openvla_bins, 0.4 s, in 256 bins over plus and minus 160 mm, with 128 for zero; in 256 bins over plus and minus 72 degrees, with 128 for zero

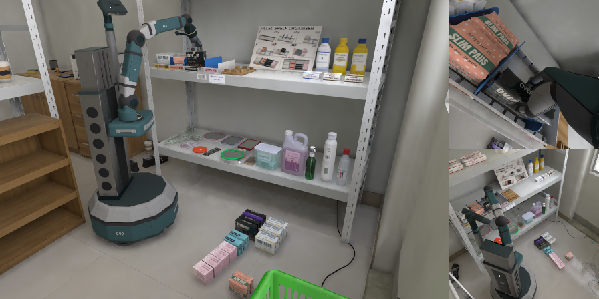R -182 -601 1956, 1 98 19, 56 -16 82, 17, tips 15 32 123, 21 63 125, 4 64 125. Base. Camera 1253, -1 -92 -40

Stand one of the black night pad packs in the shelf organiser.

130 134 129 128 129 128 7 128 128 128 128 128 128 128 128 128 128 128 128
